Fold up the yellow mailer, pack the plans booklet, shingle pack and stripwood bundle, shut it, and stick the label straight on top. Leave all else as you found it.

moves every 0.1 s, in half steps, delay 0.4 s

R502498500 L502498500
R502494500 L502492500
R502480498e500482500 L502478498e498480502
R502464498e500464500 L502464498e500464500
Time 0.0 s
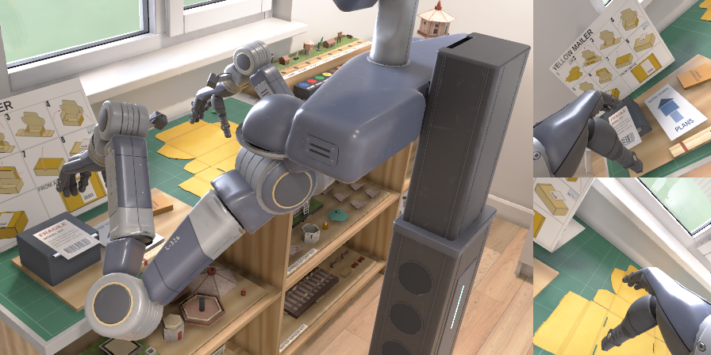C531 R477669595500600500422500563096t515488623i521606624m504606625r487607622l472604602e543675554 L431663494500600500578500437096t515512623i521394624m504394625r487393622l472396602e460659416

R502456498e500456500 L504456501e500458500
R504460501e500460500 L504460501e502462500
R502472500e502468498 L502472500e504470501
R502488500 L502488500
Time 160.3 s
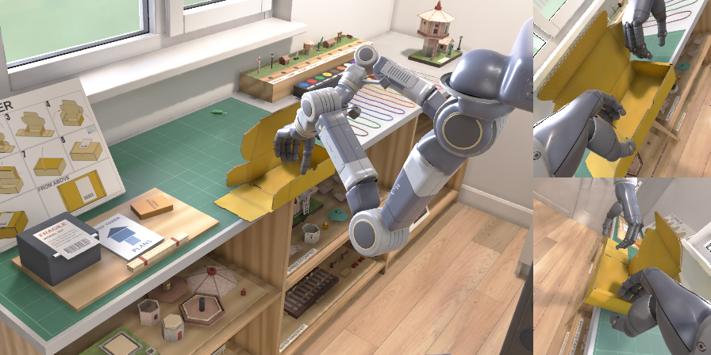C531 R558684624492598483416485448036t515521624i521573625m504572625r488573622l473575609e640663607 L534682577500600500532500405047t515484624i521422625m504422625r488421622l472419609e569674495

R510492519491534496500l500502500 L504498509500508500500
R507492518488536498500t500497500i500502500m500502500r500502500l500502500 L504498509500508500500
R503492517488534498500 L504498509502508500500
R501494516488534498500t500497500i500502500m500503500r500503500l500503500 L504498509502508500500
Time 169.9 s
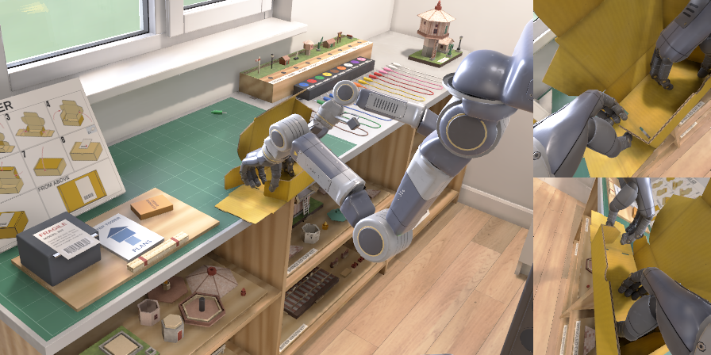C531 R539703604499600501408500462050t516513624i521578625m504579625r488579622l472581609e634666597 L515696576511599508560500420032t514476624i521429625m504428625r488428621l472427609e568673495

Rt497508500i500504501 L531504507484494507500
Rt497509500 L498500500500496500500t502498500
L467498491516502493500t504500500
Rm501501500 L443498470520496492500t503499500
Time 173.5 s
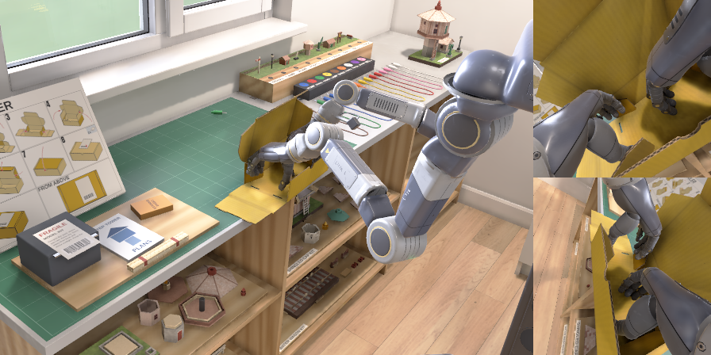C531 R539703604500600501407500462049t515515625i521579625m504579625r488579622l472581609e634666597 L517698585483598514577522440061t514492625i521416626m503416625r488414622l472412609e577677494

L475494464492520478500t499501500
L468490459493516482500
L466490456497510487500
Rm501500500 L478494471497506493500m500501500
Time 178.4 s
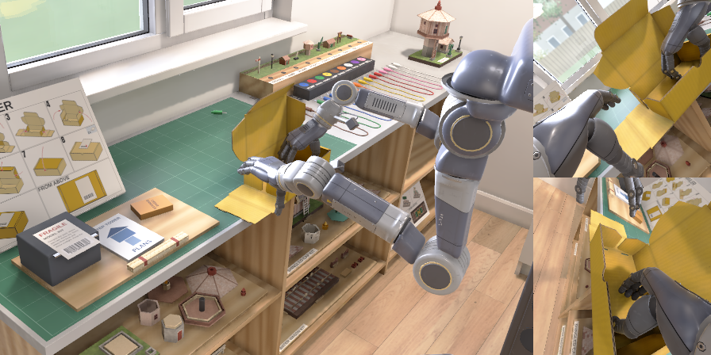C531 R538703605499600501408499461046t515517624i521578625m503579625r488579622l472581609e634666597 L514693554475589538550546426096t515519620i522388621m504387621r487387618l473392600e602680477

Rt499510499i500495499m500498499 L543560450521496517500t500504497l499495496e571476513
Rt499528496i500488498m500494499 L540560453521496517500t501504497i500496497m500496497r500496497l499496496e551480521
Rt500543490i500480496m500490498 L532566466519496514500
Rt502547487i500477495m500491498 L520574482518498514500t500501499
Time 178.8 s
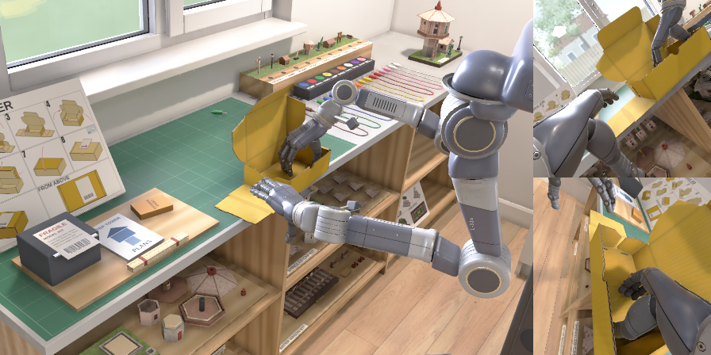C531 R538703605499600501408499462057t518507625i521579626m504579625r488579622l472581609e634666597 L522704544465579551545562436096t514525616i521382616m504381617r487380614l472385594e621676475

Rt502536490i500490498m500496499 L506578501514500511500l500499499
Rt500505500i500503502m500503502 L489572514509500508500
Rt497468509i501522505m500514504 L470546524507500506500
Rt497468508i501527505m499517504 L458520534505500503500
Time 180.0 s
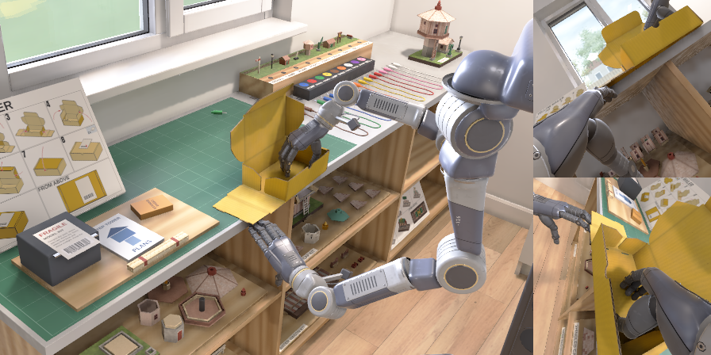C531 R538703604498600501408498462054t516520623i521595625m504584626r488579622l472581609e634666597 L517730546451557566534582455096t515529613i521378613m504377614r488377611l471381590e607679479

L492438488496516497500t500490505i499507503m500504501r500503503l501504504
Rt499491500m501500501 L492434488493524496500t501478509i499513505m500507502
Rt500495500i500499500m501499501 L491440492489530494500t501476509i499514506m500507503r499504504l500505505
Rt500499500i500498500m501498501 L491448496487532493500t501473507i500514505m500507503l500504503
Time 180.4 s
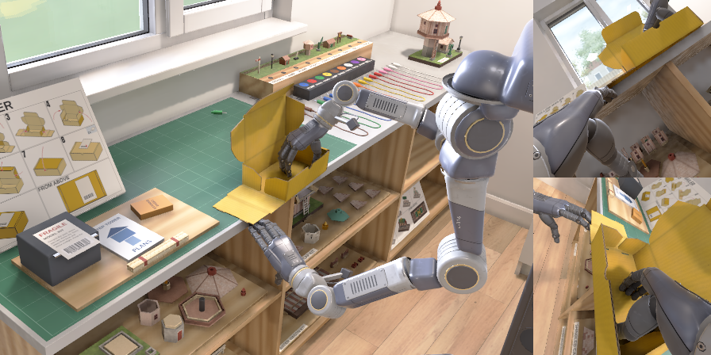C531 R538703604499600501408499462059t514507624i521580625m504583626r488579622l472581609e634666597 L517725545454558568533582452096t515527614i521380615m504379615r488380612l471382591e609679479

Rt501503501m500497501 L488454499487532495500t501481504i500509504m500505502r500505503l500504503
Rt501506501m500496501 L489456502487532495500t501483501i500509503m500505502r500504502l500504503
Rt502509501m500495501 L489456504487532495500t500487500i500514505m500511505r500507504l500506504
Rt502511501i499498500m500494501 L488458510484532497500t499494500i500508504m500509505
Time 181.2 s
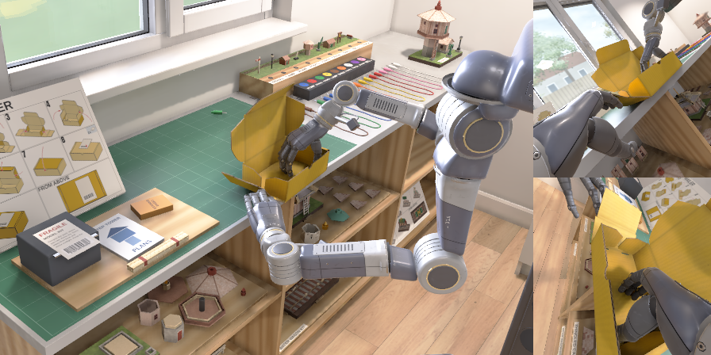C531 R538703604498600501408499462063t514503625i521579625m504584626r488579622l472581609e634666597 L514704544489572568511569429066t516484625i520408626m504399624r488390620l472393600e593680479

Rt503521499m500489500 L495456532479528502500t500497500i500504500m500506500
Rt503519499i501501500m500490500 L498454538479528502500t500495501i500501500m500501500r500503500l500502501
Rt503518499 L499456545481526502500t500486502i500504501m500502500r500506500l500504502
L500466547485524503500t501472501i500511501m500505500r500507500l500504502
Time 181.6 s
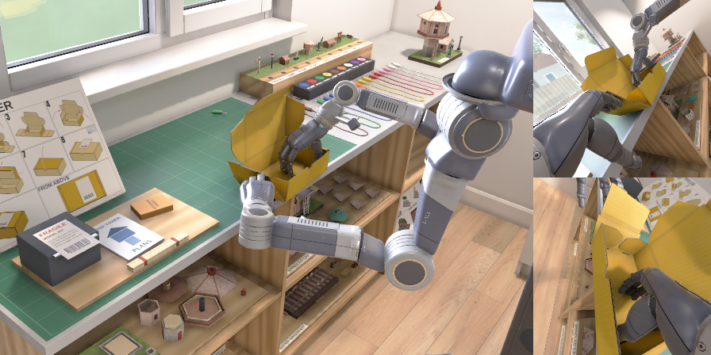C531 R538703604498600501408499461057t514507624i520578625m504581626r488579622l472581609e634666597 L512695547504581558494558419092t515507624i521401626m504399625r488398622l472399604e578678479

Rm501497500 L504474548489522504500t501472500i500512501m500507500
Rt501509499m501500500 L506478548491522502500t502466495i499518500m500509500r500504500l500502501
Rt501506500m500501500 L505480544493520503500t502469490i500521496m500516498r500504500l500504501
Rt500503500m500503500 L503488527498512502500t499523500i500493498m500501500
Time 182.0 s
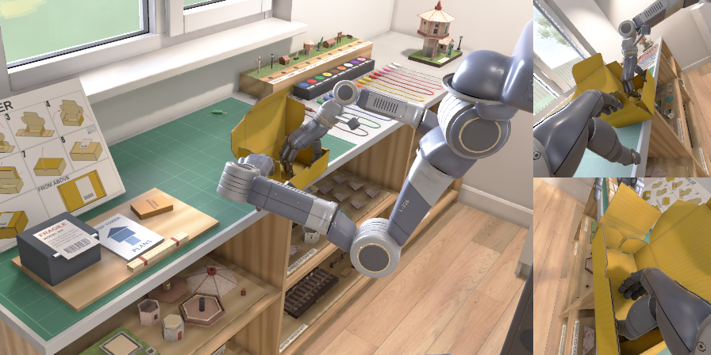C531 R538703605499600501408500462043t516519624i521579625m504574625r488579622l472581609e634666597 L512686556513589544476546414073t515494626i521407627m504403626r488403622l472403606e562672482

Rt500501501m500504501 Lr500502500
Rt499499501m500505501 L500502500500500500500m500490501
Rt499497501i499499501 Lt499513499m500493500
Rt499495501m500505500 Li500497500
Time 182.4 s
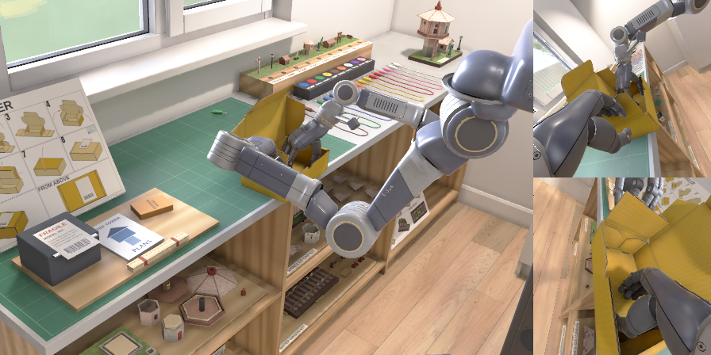C531 R538703605499600501408499462038t517524623i521579625m504573625r488579622l472581609e634666597 L513682564517591537463541417025t517462621i521427625m504418624r488408622l472408608e554667487

Rt499493501m500505500
Rt499493501m500505500
Rt499492501m500501500 L502500502
Rt499491501m500499500 Lm500501500
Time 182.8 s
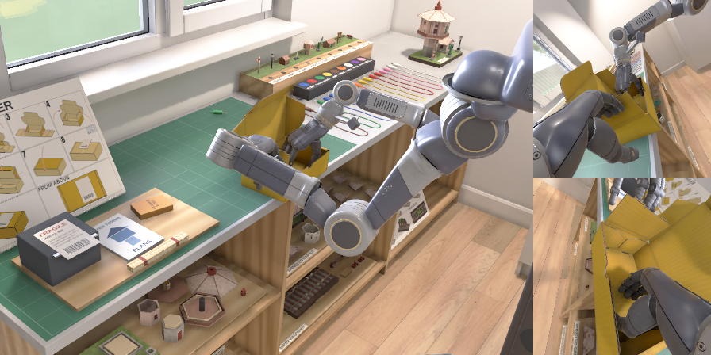C531 R538703604499600501408499462040t516523623i521578625m504577625r488579622l472581609e634666597 L513682564517591537463541417071t515496624i521411625m504408625r488409622l472408608e554667487

Rt499490501i501502500 Lm500502500
Rt499489502
Rt499488502i501503501 Lt500499500i501499500m500501500l501503501
Rt498486502i501504501 L504502521500508500500t500498500r500504500
Rt498485501 L510506551500518502500t501488500i500505500m500503500r500506500l500503501
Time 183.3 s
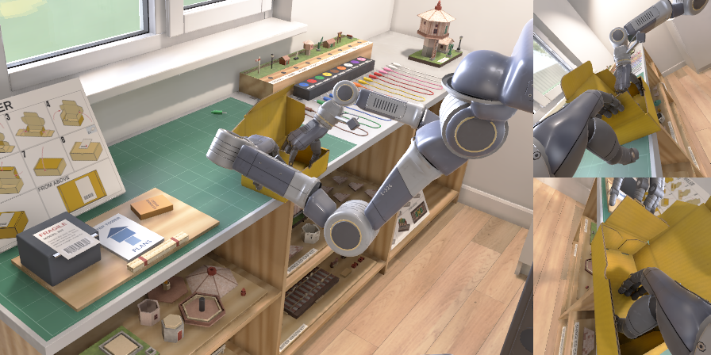C531 R538703604498600500408498462042t516521623i521577625m504579625r488579622l472581609e634666597 L513682564517591537463541417072t515496624i521410626m504409625r488409622l472408608e554667487

Rt498484501 L515520564496520507500t501477499i499510500m500506500l500503501
Rt498483501i501505500 L516536559493514513500t502463494i499517499m500512499r500505500l500503501
Rt498482501 L516542542488508516500t502468492i499517497m500513498r500505500l500505500
Ri501505500 L511538527483504515500t499509501i500501500m500501500r500501500l500502500
Rt499481500i500503500 L508532518481500512500i500497501m500503501r500505500l500504500
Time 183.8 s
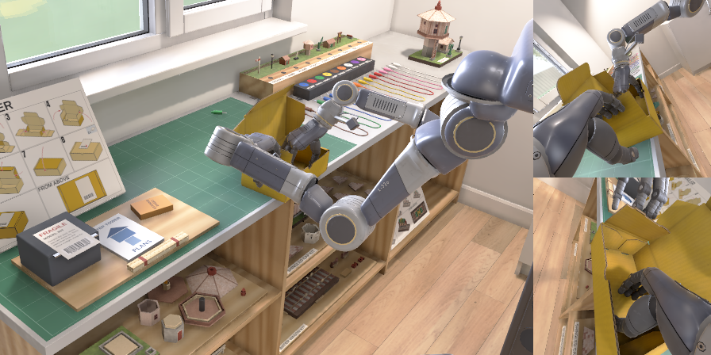C531 R538703604499600501408499462043t515520624i521577626m504579625r488579622l472581609e634666597 L514683570519591536456540420062t515490624i521416626m504411625r488413622l472411609e550663492

L509530514478500510500t498520505i500497501m500499501r500502500l500502500
Rt502492499i499501500 L506522509477500512500t499505501i501500500m500505500r500505500l500505500
Rt503494500i499500500 L503526505475500511500i500501500m501500500r500507500l500506500
Rt503495500 L502534502478500510500t501492499i500504500m500501500r500508500l500507500
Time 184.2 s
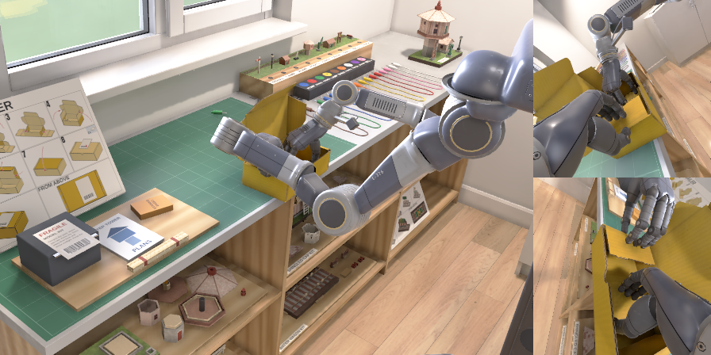C531 R538703604500600501408500462053t512512625i522581626m504579625r488579622l472581609e634666597 L517691578511596525447527420031t516469622i521426625m504420625r488417622l473415609e549662496

Rt504497500i499499500 L498540500484498507500
Rt504498500 L496530497491500504500t501493499m500501500r500501500l500503500
Rt505500500i499498500m499499500 L497510495496504501500i500504500m500502500r500501500l500503500
Rt505501501 L497498495498506502500t500496500m500503500r500502500l500503500
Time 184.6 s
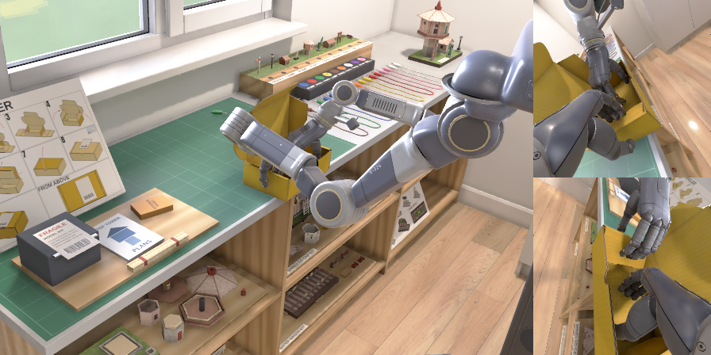C531 R538703604499600501408499461057t512508624i522581625m504579625r488579622l472581609e634666597 L517696579504600509446509417042t515481624i521424625m504422625r488424622l473422609e548660499

Rt506502501i498497500 L497496495498506502500t500496499i500505499r500502499
Rt506503501 L497494495498506502500t500494499i500507499m500503500l500502500
Rt506504501i499496501 L495494495498506502500t500494499i500508499m500504500r500502499l500502500
Rt506505501 L495494495498504502500t500494499i500508499r500501500l500502500
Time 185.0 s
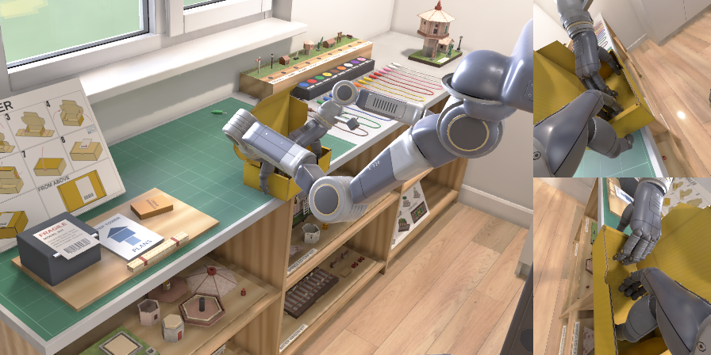C531 R538703604499600501408499461057t513508624i522581625m504579625r488579622l472581609e634666597 L517701578501600503444503417033t516473623i521426626m504424625r488427622l472427609e547659500

Rt506506501i499495501 L495494495498504500500t500494499i500510498m500504499l500503500
Rt506506500i499495500m501500500 L495492495500504498500t500494499i500511498m500505499r500501500
Rt506507500 L495492495505502497500t500494498i500512497m500506498l500502500
Rt506508500i499494499 L495492495507500495500t500494498i500513498r500502500l500502500
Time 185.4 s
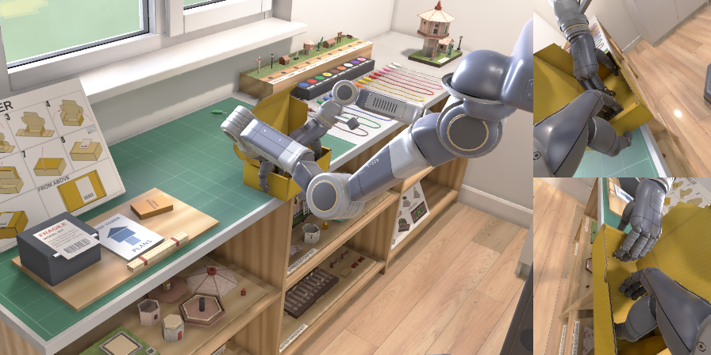C531 R538703604499600501408500461055t514510624i521581625m503578625r488579622l472581609e634666597 L516700577500600501440501420025t516467622i521427626m504426625r488428621l472429609e546658501

Rt506509500i499493499 L495492495508500493500t501493497i499514497m500506498
Rt506510500 L495492495508500493500t501492497i499514497m500506499
L495490495507500495500t501491497i499515497r500502500l500501500
Rt505511500 L495494497502500500500t501490497m500506499
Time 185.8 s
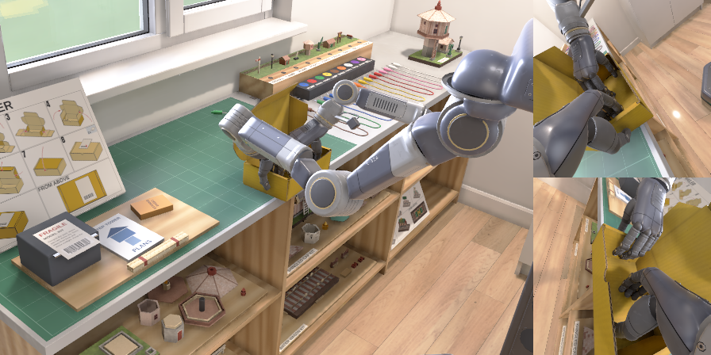C531 R538703605499600501408499461054t514510624i521581626m504578625r488579622l472581609e634666597 L516699577502600503439503421019t516462622i521428626m504428625r488429621l472432609e546657500

Rt505511500i500496500 L496502497492500507500t501488496i500516496m500507498r500502500l500502500
Rt505512500 L498510500485500511500t501487495i500517495m500508498r500503499
Ri501496500 L498516500483498513500t501486494i500518495
Rt505512500 L496518497486498509500t501484493e494494501
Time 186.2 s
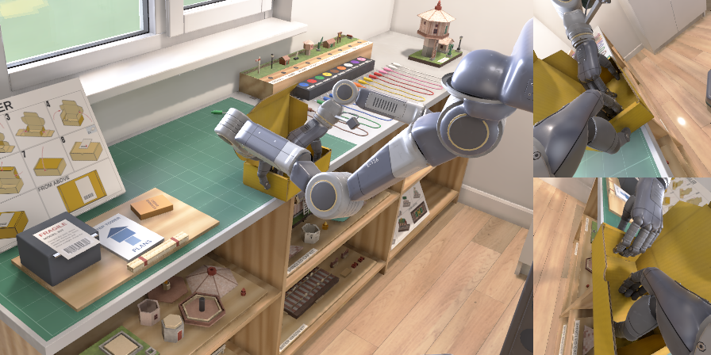C531 R538703605499600501408500461052t515511624i520578625m504578625r488579622l472581609e634666597 L516698577505600507439509422017t516461622i521429626m504429625r488431621l472434609e546658500

Rt505512499 Lt501482493r500501500
Rt505512499 L493520492496500501500t502480492
Lt502479491i499517496
Rt505513499 Li499519495m501508498r500502500
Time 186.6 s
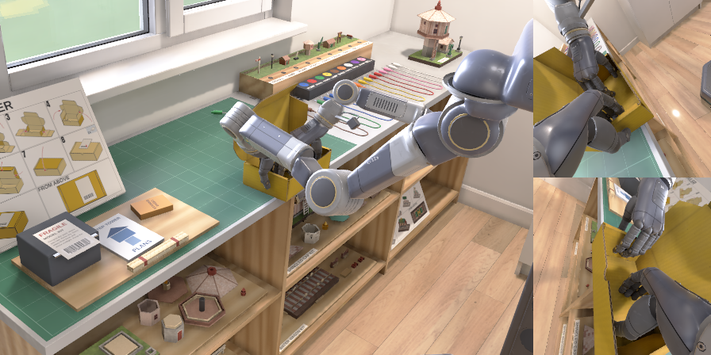C531 R539703605499600501408500462050t515513625i521579625m504578625r488579622l472581609e634666597 L516698577497600498439497421017t516463622i521431625m504431625r488433621l472435609e545656501

L493518492498498500500t502478490
L493514492503498496500t502477489i499520494
L493510492506500493500
Rt504514499 L493506492506500493500t502476488i499521493m500509497r500503499
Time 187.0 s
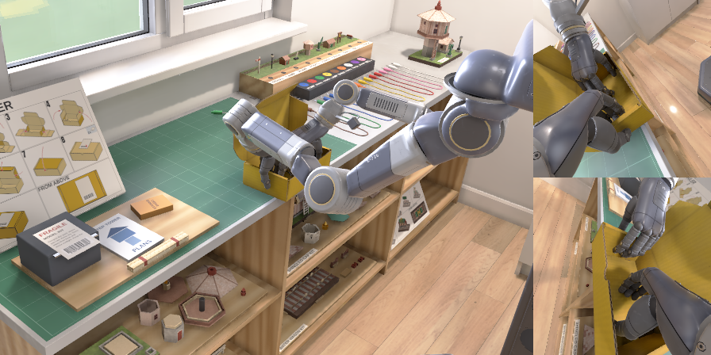C531 R539703605499600501408500462050t515513625i521579625m504578625r488579622l472581609e634666597 L516698577497600498438497421017t516463622i521431626m504431625r488433621l472435609e545656501

L493504492506500493500
L493500492508498493500t503475488i499523493m500510497r500504499
Rt504515498 L493496494508498493500
L495492497509500494500t503474487i500524492m500511497r500504499l500501500
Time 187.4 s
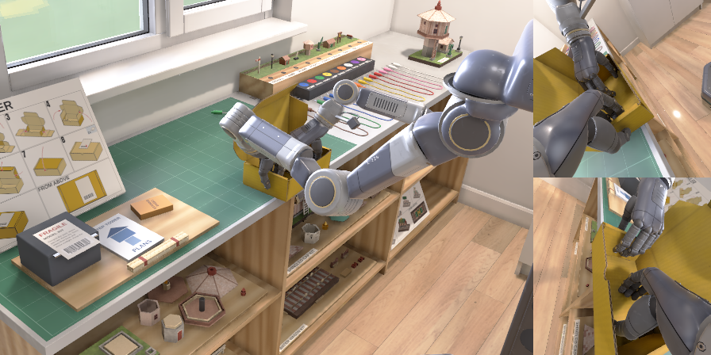C531 R539703605499600501408500462050t516513625i521578625m504578625r488579622l472581609e634666598 L516698577502600504438504421015t516461622i521431626m504431625r488432621l472435609e545657500

Rt504516498 L496488497509500494500t504474486i500522492m500510497r500504499l500502500
L498484500510500492500t504474486i500520493m500507498l500503500
Ri500499501 L500486502505500497500t504473485i499521492m500508497l500503500
Rt501509500m499501501 L500494502495500505500
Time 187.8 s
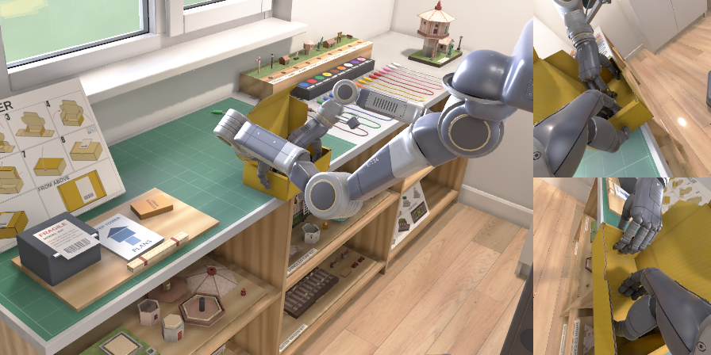C531 R538703605499600501408500462047t516515624i521577625m504578625r488579622l472581609e634666597 L516699576507599510439512422003t516456620i521438625m504438623r488436620l472436609e545658499

Rt500506500i501500501 L502500502490500510500t504471484i497522491m501509497r500502500l501503499
Rt499502501i501501501 L502502502488500510500
Rt499499501m500501500 L502506502486500509500
Rt498497501i501502500 L501512504485500511500
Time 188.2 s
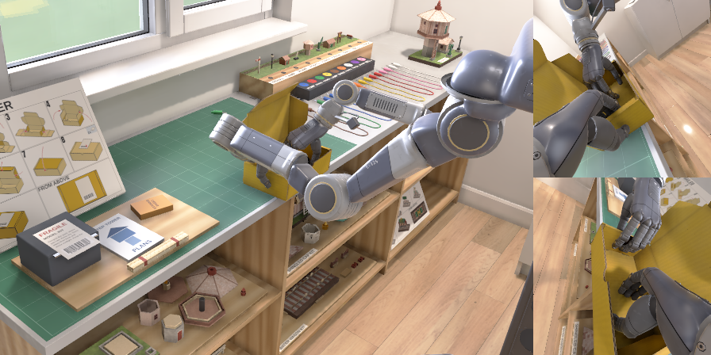C531 R538703605498600500408498462038t518524623i521576625m504578625r488579622l472581609e634667597 L516698576508599510439513422003t517457621i523438625m504438624r488437620l472438609e545658499

Rt498494501i501502500 L499516504485500511500
Rt497492501 L500520502485498511500
Rt498490501i501502500 L500522502488498508500
Rt498488502
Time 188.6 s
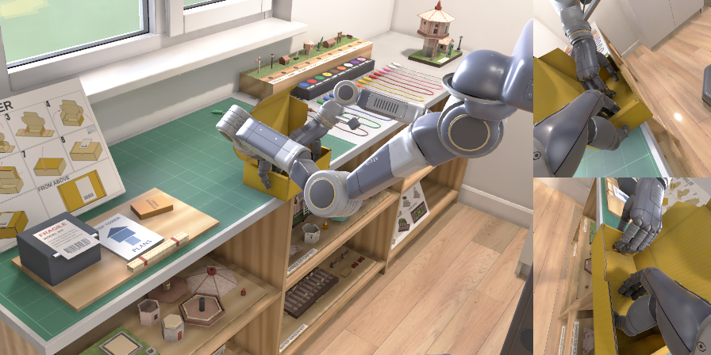C531 R538703605498600500407498462037t518526624i521576626m504579625r488579622l472581609e634667597 L516698576500600501438501421003t516457622i519439625m505439624r487439620l473440609e545656500

Rt498486502i501503501 L498522500t504469482r500502500
Rt498485502
Rt498483502
R508518500t498482501
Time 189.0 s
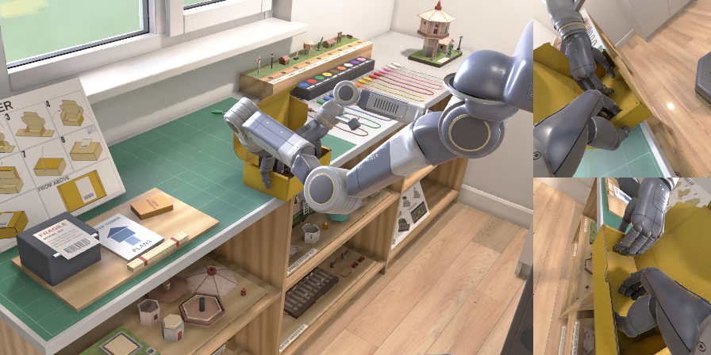C531 R538703604498600501408499462039t516524623i521577625m504579625r488579622l472581609e634666597 L516699576495600495439493421003t516457622i519439625m505439624r487439620l473440609e544656501

R508498500t498483501i501501500m500497500r500497500l500497500
R502486500500508500500t498485501 Li501522491r501503500
R490482500498522508500t501509499i500495499m500499499r500494500l500494500
R484484499498530512500t502529496i499489498m500497499r500496500l500496500
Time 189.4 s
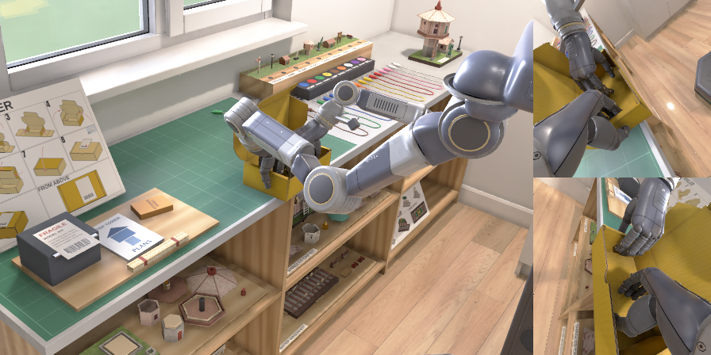C531 R538703604499600501408499462043t515520624i521578626m504579625r488579622l472581609e634666597 L516699577495600495439493421003t516457622i519439625m505439624r487439620l473440609e544656501

R482490496498532512500t501500499i499496500m500496500r500496500l500497500 Lt502469482r500503499
R480494496499534512500t500498500i499496500r500496500l500496500e512510484
R480496498499534512500t500500501i500498501m500496501r500496500l500496500
R482498498499532512500t500507500i500496500m500496500r500495500l500495500
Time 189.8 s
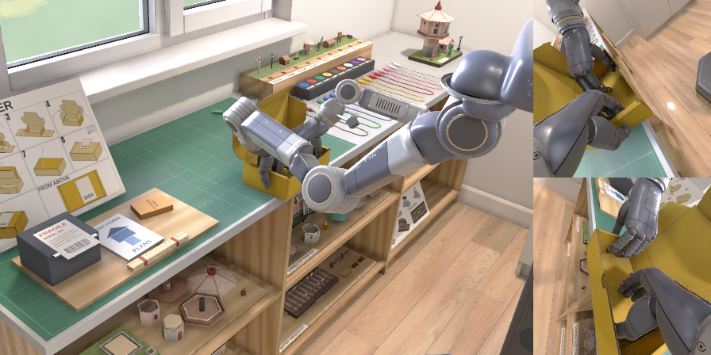C531 R536700604494600500403494478034t515525623i521571625m504576625r488573622l472575609e636668595 L515699578495600495439493421003t519458622i526440625m505440624r488440621l473440609e544656502

R482498498499532512500t500506500i500496500m500495500l500496500
R484500499501532513500t500504500i500497500m500495500
R484500501503532513500t500504500m500496500r500499500
R485500501505532513500i500498500m500499500
